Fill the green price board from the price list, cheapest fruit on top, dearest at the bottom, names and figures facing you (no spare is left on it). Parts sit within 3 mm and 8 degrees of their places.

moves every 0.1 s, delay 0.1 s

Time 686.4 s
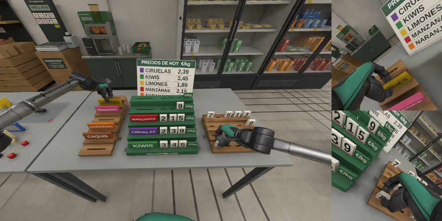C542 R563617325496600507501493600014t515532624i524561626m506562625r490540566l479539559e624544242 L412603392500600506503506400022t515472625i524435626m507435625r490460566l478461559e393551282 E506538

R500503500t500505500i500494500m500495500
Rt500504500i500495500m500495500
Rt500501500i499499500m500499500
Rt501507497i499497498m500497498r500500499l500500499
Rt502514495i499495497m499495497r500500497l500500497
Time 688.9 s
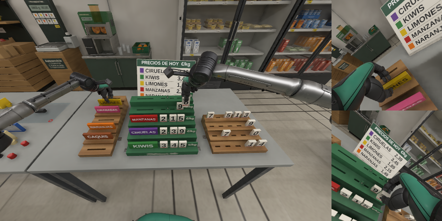C542 R517574359496600506500494600007t515535624i523557626m506558625r490542556l478542551e591534285 L412603393500600506503506400022t515472625i524435626m507435625r490460566l478461559e393551282 E506538

R469501522
R478514515
R490522507
R498524502
R500521500
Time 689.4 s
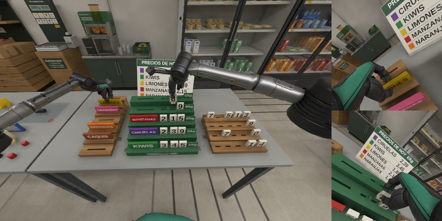C542 R507581367496600506501494600007t515535624i523557626m506558625r490542556l478542551e579536290 L412603392500600506503506400022t515472625i524435626m507435625r490460566l478461559e393551282 E506538

R500515499
R500508499
hold
hold
hold
Ri499492497m500494498r500501500
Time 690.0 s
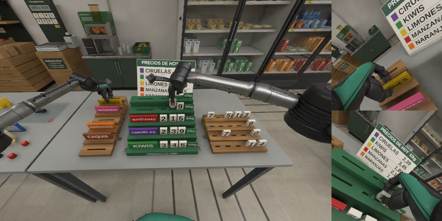C542 R507585366496600507501493600007t515535624i523557626m506558625r490542556l478542551e579538290 L412603393500600506503506400022t515472625i524435626m507435625r490460566l478461559e393551283 E506538

hold
hold
hold
R500501499499500501500
R500503499
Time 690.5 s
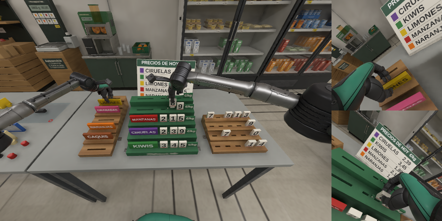C542 R507585366495600506501494600007t514535624i524557625m506558625r490543556l478542551e580538290 L412603393500600506503506400022t515472625i524435626m507435625r490460566l478461559e393551283 E506538

R500504500499500501500
R500505500
R500505499
R500506499
R500506500
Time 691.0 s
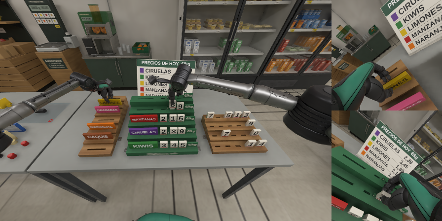C542 R507588366495600505501495600007t514535624i524557625m506558625r490543556l478542551e580540290 L412603393500600506503506400022t515472625i524435626m507435625r490460566l478461559e393551283 E506538

R500506500
R500506499
R500506499
hold
R500501500
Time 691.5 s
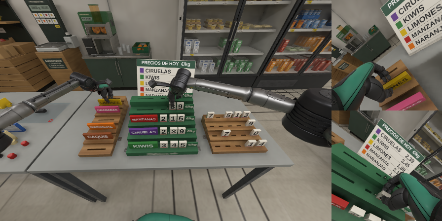C542 R507591366495600505501495600007t514535624i524557625m506558625r490543556l478542551e580541290 L412603393500600506503506400022t515472625i524435626m507435625r490460566l478461559e393551283 E506538

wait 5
R499501500
hold
hold
R500500499t502511497i499495498m500495498
R500499500t501504499i500498499m500498499
R500498500t500499500i500501500m500501500
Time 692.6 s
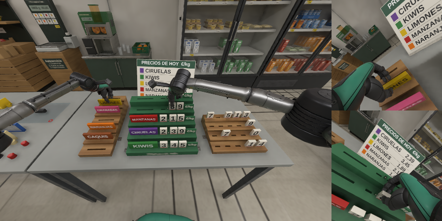C542 R506591366495600505501495600007t514535624i524557625m506558625r490543556l478542551e579541290 L412603393500600506503506400022t515472625i524435626m507435625r490460566l478461559e393551283 E506538

R500495500t500499500i500501500
R500490500t500498500i500502500m500502500
R502486500t500498500i500502500m500503500
R507481500t500495500i500506500m500505500r500499501l500499501
R514478500t500496500r500498504
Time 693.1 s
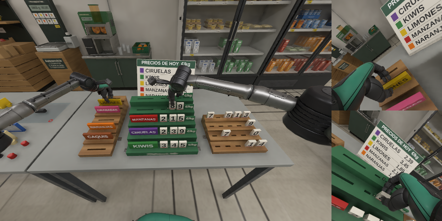C542 R507587366495600505501495600014t514532624i524560625m506562625r490543556l478542551e581538290 L412603393500600506503506400022t515472625i524435626m507435625r490460566l478461559e393551283 E506538

R529483500m500503500r500499503l501498505
R542491500t501499500r500499507l501499504
R548498501r500499505
R549503500r500499505l500500502
R550507500r500500502
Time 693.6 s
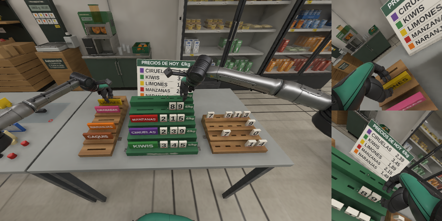C542 R526581366495600506501494600021t515529624i524565625m506565626r490540564l478540556e595537282 L412603393500600506503506400022t515472625i524435626m507435625r490460566l478461559e393551283 E506538

R549508500500500499500r500500502l500500502
R549509500r500500501
R548511500l500500502
R548512500
R549513500l501500501
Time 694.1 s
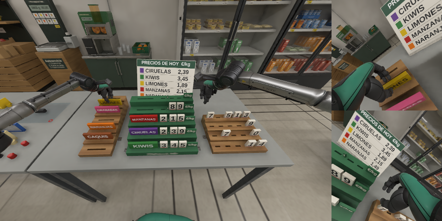C542 R553586367496600506501494600022t515528624i524565625m506565626r490540566l478539558e609539271 L412603393500600506503506400022t515472625i524435626m507435625r490460566l478461559e393551283 E506538

R548514500501500500500
R547515500
R547515500500500499500
R547516500500500499500
R545517500
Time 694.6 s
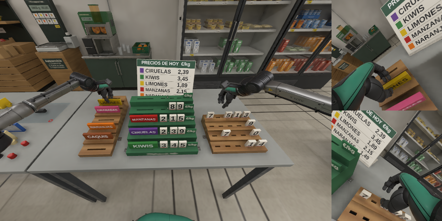C542 R579594367496600507501493600022t515528624i524565625m506565626r490540566l479540559e616541261 L412603393500600506503506400022t515472625i524435626m507435625r490460566l478461559e393551283 E506538

R542517500
R537516500
R532516500
R525516500
R517515500
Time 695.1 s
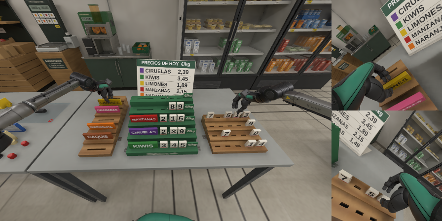C542 R600604367496600507501493600022t515528624i524565625m506565626r490540566l479540559e618544258 L412603393500600506503506400022t515472625i524435626m507435625r490460566l478461559e393551283 E506538

R509513499
R503511499
hold
R499501500
hold
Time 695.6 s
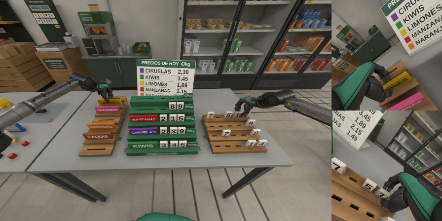C542 R603609367496600507501493600022t515528624i524565625m506565626r490540566l479540559e617546258 L412603393500600506503506400022t515472625i524435626m507435625r490460566l478461559e393551283 E506538

hold
R500500500
hold
R500497500
R499491501
R498489502501500500500
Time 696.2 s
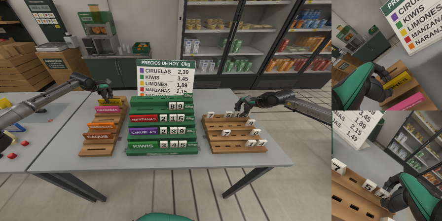C542 R603607367496600507501493600022t515528624i524565625m506565626r490540566l479540559e617545258 L412603393500600506503506400022t515472625i524435626m507435625r490460566l478461559e393551283 E506538

R496495503
R496501503
R498505502
R499506501
hold
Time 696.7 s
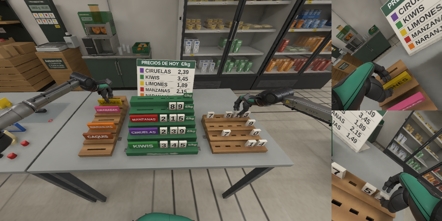C542 R602608369496600508501492600022t515528624i524565625m506565626r490540566l479540559e617546259 L412603393500600506503506400022t515472625i524435626m507435625r490460566l478461559e393551282 E506538

hold
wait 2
R500501499t500503500i499497500m500497500
R500503499t500505500i499495500m500494500
R500503499t500505500i500495500
R500502499t500505500i500495500m500494500
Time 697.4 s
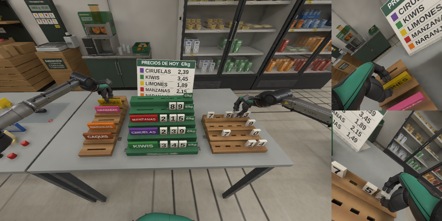C542 R602609368496600508501492600014t515532624i523561626m506561626r490540566l479540559e617546259 L412603393500600506503506400022t515472625i524435626m507435625r490460566l478461559e393551283 E506538

Rt500504500i500495500m500494500
Rt500499500i500494500m500499500
Rt500504498i500498499m500498498
R500501500t501512496i499497498m500496497r500500497l500500498
Rt502518494i498495497m499493497
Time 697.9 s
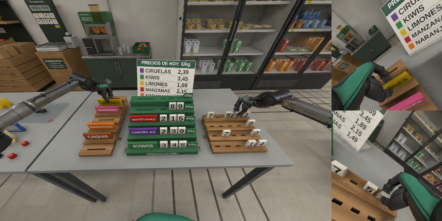C542 R602609368496600508501492600009t515533624i524557626m507558625r490540566l479539559e617546259 L412603393500600506503506400022t515472625i524435626m507435625r490460566l478461559e393551283 E506538

Rr500500497l501500497
R500497500i499493497r500500497
R500494500t501514495r500500497l501501498
R500488500r500500497l500500498
R499482500r500500497l500500498
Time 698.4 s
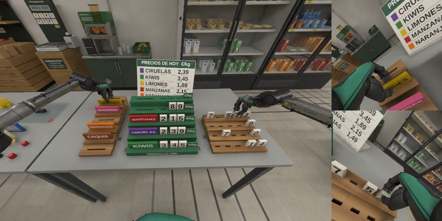C542 R602608368497600508501492600007t515535624i524558625m506558625r490540561l479540555e617545258 L412603393500600506503506400022t515472625i524435626m507435625r490460566l478461559e393551283 E506538

R495475500
R489470500r500501497l500501498e502487500
R474469500
R460473499
R452477499r500501499l500501499
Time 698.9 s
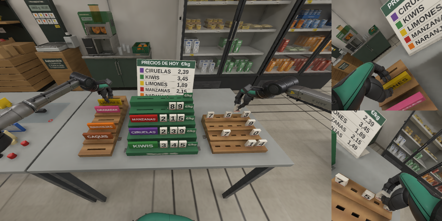C542 R593594368497600508501492600007t515536624i524558625m506558625r490541557l479541552e617540259 L412603392500600506503506400022t515472625i524435626m507435625r490460566l478461559e393551283 E506538

R451479499
R450481500
R450483499m500492496r499501499
R450484499499499500500
R449485499
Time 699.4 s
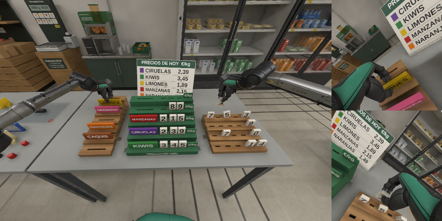C542 R566583368497600508501492600007t515535624i524557625m506558625r490542556l478542551e611537268 L412603392500600506503506400022t515472625i524435626m507435625r490460566l478461559e393551283 E506538

R448486499
R449486499e479492521
R449487499e476491522
R448489499
R448490499
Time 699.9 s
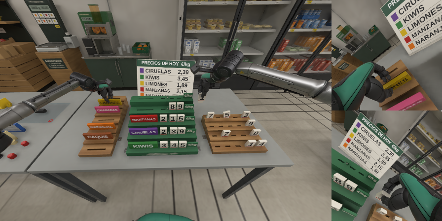C542 R538576367496600507500493600007t515535624i524557625m506557625r490542556l478542551e599534280 L412603393500600506503506400022t515472625i524435626m507435625r490460566l478461559e393551283 E506538

R448490499
R448491498
R448493498
R449496499
R452500499
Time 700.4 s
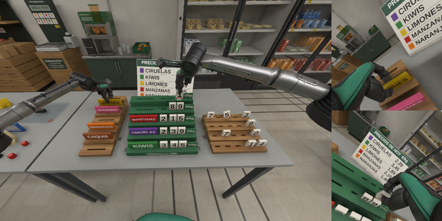C542 R510572366496600506500494600007t515535624i524557625m506557625r490542556l478542551e579531290 L412603393500600506503506400022t515472625i524435626m507435625r490460566l478461559e393551283 E506538

R463509499
R475518499
R487523499
R496524499
R500520499
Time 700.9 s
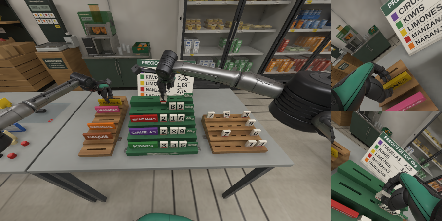C542 R495580366496600506500494600007t515535624i524557625m506557625r490542556l478542551e569535293 L412603393500600506503506400022t515472625i524435626m507435625r490460566l478461559e393551283 E506538

R500514499
R500507500
R500502500
hold
hold
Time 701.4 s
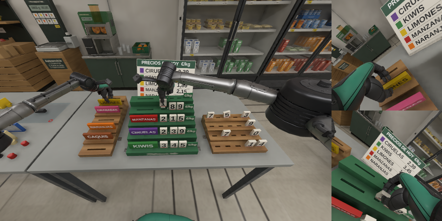C542 R495585366496600506500494600007t515535624i524557625m506557625r490542556l478542551e569537293 L412603393500600506503506400022t515472625i524435626m507435625r490460566l478461559e393551283 E506538

hold
hold
R500499500
hold
hold
R500499500
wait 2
R500501499499499499500
R499503499498498498500
R499505500498499498500
R499505500
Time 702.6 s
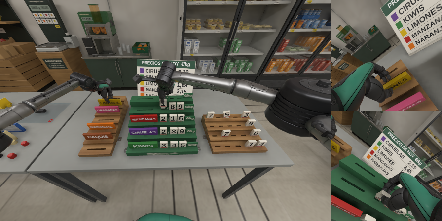C542 R494586366498600504499496600007t515535624i524557625m506557625r490542556l478542551e568537293 L412603393500600506503506400022t515472625i524435626m507435625r490460566l478461559e393551283 E506538

R500505500
R500505499
R500506499
R500506500
R500506500
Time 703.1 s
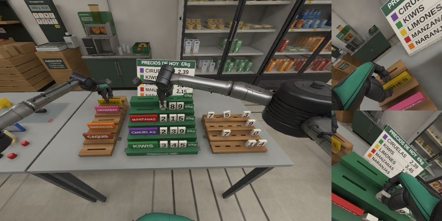C542 R494589366498600504499496600007t515535624i524557625m506557625r490542556l478542551e568538293 L412603393500600506503506400022t515472625i524435626m507435625r490460566l478461559e393551283 E506538

R500506500
hold
R500501500
R500500499
hold
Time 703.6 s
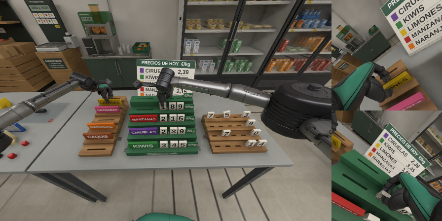C542 R494591366498600504499496600007t515535624i524557625m506557625r490542556l478542551e568539293 L412603393500600506503506400022t515472625i524435626m507435625r490460566l478461559e393551283 E506538

Rt502511497i499495499m500495498r500501500 L500500500t500496500i500504500m500503500
R500499500t500504499i500498499m500498499 L500502500t500494500i500506500m500505500
Rt500499500i500501500m500501500r500499500 L499504500500501499500t500494500i499506500m500505500
R500497500t500499500m500501500r500499500 L499504500t500495500i499506500m500505500
R500495500t500498500i500502500m500502500 L500502500501500500500t500495500i500506500m500505500
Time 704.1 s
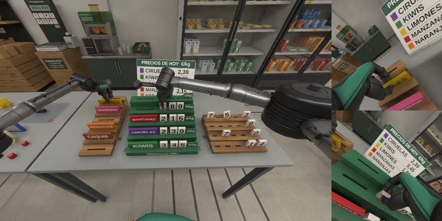C542 R494591366498600504499496600010t515534624i524559625m507559625r490542556l478542551e568539293 L411604393501600506502506400011t515466625i524440626m507440625r490460566l478461559e393552283 E506538

R500491500t500498500i500502500m500502500 Lt500500499i500501500m500505500
R502486500t500496500i500505500m500506500r500500501l500499501 Lt501494498i499503498m499501499
R508481500r500499502l500500503 Lt502487495i499506497m499503497r500500498l501499498
R516479499r500499506l500499504 L500501500t502481494i498509497m499506497r500500497
R529483497i500502500r500499504l501497504 Lt502482494m500507497r500500497l501499497
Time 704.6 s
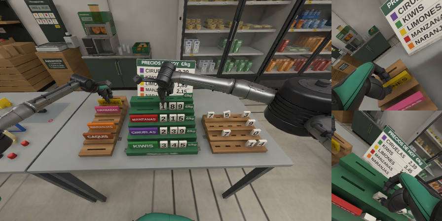C542 R497584366499600504499496600020t515529624i524564625m507565625r490541558l478541553e571535293 L412605393501600507502507400008t515465624i524442625m506442625r490460564l479461558e393552282 E506538

R542490496t500499500r500500503l501498504 Li498510497r500500497
R549497495500500501500r500500502l501499504 L500498500r500500497l500500498
R551501495r500500502 L500495500r500500497l500500498
R551504495r500500502 L501488500r500500497l500500498
R550505495500501500500r500500502 L502481499
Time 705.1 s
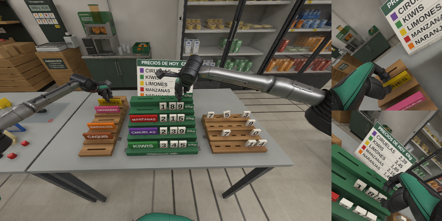C542 R520581363498600505499495600022t515528624i524565625m507565625r490540564l479539559e593534284 L411604393501600507502507400007t515464624i524443626m507442625r490460560l479460554e392551282 E506538

R550506494r500500502 L505473497r500499498l500499498
R550508494 L510467494
R550509495 L520463491
R550509495500500501500 L529463487r499499498l500499499
R550510495 L536467484
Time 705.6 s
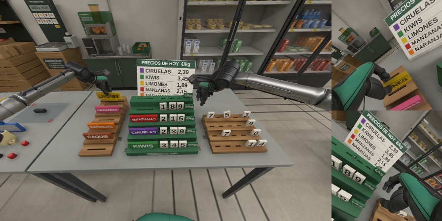C542 R548585361498600506500494600022t515528624i524565625m507565625r490540566l479539559e610537270 L418587390501600507502507400007t515464624i524443626m507442625r490459557l478459552e390547281 E506538

R550511495 L540473481e500491503
R549511495501501500500 L544480480r500498499l500500499e502493504
R549512495 L546486480e505497506
R548513495 L547492479e507500508
R549514495 L547496479e509500510
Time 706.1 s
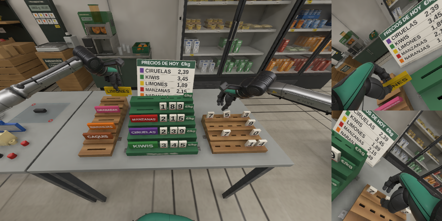C542 R575591358497600507500493600022t515528624i524565625m507565625r490540566l479539559e619539256 L441576379501600508503508400007t515464624i524443626m507442625r490457555l478458551e392544283 E506538

R548515495 L547501480
R548515495 L544505481
R546516495501500501500 L538511482
R543517495 L532514485
R537517496 L524516489
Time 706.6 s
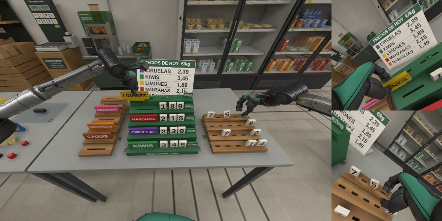C542 R600599356496600508500492600022t515528624i524565625m507565625r490540566l479539559e623540246 L464578368501600507502507400007t515464624i524443626m507442625r490457555l478458551e398547289 E506538

R531517496 L517517493
R524516497 L510516496
R517516498 L504513498
R508514499 L501506499
R502511499
